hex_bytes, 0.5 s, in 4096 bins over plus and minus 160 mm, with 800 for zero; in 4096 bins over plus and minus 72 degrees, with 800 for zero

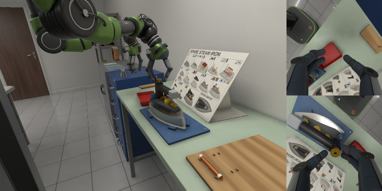R 60 173 679, 0 100 0, -88 0 47, 32, tips 0 -25 145, 12 24 147, -12 24 147. L -54 169 918, 0 100 0, 52 0 85, 45, tips 0 32 146, 12 -30 147, -12 -30 147. Base. Camera 344, -3 35 94, 100 8 0

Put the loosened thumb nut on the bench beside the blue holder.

8068017FD800800800D3F80084F8048007AB8098007BB803800800800800800800A2C800800800800800800800800800800800800
